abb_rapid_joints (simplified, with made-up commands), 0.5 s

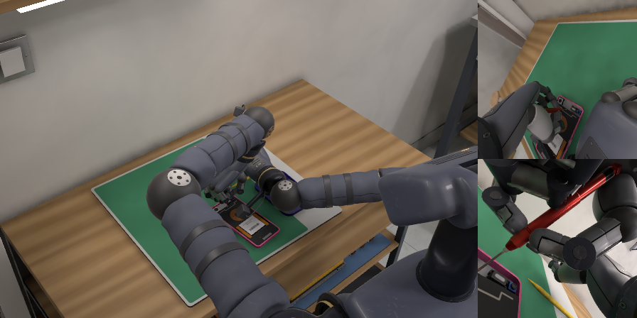R joints 69 12 -91 79 -20 -60 83, 718 36 836, 77 -5 -64, 62 31 73, 0, tips 35 65 102, 21 42 64, 5 40 64, -10 38 59, -22 38 55. L joints 98 15 -104 73 88 -103 136, 583 109 843, -12 -19 -97, -12 -97 21, 0, tips 18 -36 106, 19 -57 108, 6 -45 63, -10 -43 56, -22 -42 51. Torso joints 560. Base. Camera -283 470 1796, 69 -31 -66, -39 -92 2
T_ROB_R: MoveAbsJ [69.3,12.5,-91.3,78.9,-19.6,-59.5,83.1], v10, fine, tool0;
T_ROB_R: g_MoveTo 0.0;
T_ROB_R: Set_thumb [34.7,65.1,101.9];
T_ROB_R: Set_index [20.7,41.7,63.9];
T_ROB_R: Set_middle [5.4,40.0,64.2];
T_ROB_R: Set_ring [-9.9,38.0,59.0];
T_ROB_R: Set_little [-22.1,37.8,54.8];
T_ROB_L: MoveAbsJ [97.9,14.7,-104.0,72.5,87.9,-103.1,135.8], v10, fine, tool0;
T_ROB_L: g_MoveTo 0.0;
T_ROB_L: Set_thumb [17.9,-36.1,106.3];
T_ROB_L: Set_index [19.2,-56.9,107.8];
T_ROB_L: Set_middle [6.0,-45.3,63.2];
T_ROB_L: Set_ring [-9.8,-43.2,56.0];
T_ROB_L: Set_little [-21.9,-41.6,50.7];
Set_torso [560.3];
Set_base [0.0,0.0,0.0];

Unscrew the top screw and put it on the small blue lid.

T_ROB_R: MoveAbsJ [69.3,12.4,-91.3,78.8,-19.6,-59.4,83.1], v10, fine, tool0;
T_ROB_R: Set_thumb [34.3,65.5,101.7];
T_ROB_R: Set_index [20.6,41.7,64.5];
T_ROB_R: Set_middle [5.4,39.7,64.3];
T_ROB_R: Set_ring [-9.9,38.0,58.9];
T_ROB_R: Set_little [-21.8,37.4,55.0];
T_ROB_L: MoveAbsJ [97.7,14.6,-103.9,72.0,88.2,-103.1,135.5], v10, fine, tool0;
T_ROB_L: Set_thumb [18.5,-44.3,101.5];
T_ROB_L: Set_index [19.7,-51.1,105.0];
T_ROB_L: Set_middle [6.0,-45.3,63.1];
T_ROB_L: Set_ring [-10.0,-42.5,55.7];
T_ROB_L: Set_little [-21.6,-41.7,50.6];
